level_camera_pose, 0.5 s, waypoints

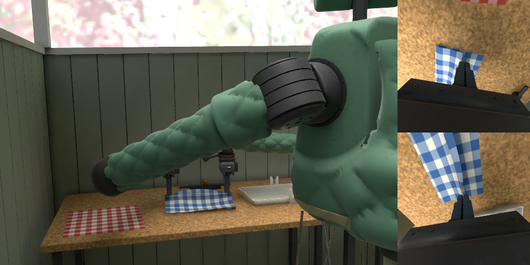R 105 445 1576, 0 100 -1, -9 1 100, 2. L -132 444 1556, 1 100 -1, -9 1 100, 2. Base. Camera 510, 0 13 99, 100 3 0
R526611644500600499491501600002 L467611639501600499491501600002 B500500500

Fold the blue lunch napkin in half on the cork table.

R525623653500600500491500600000 L466623648500600499491501600000
